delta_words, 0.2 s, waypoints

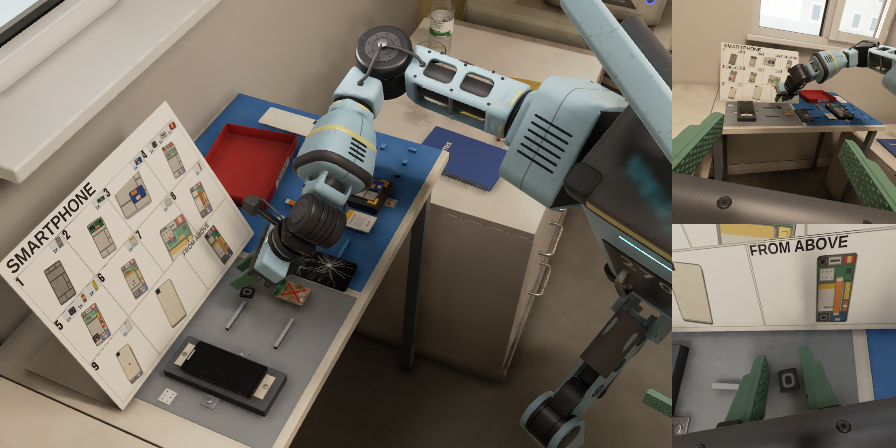R -168 1036 913, -64 75 13, 21 1 98, 29. L 341 829 485, -77 7 64, 64 9 76, 110. Base. Camera 1081, 0 71 71, 100 1 0

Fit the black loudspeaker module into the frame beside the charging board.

R tipaway 0 L right 0 B500500500
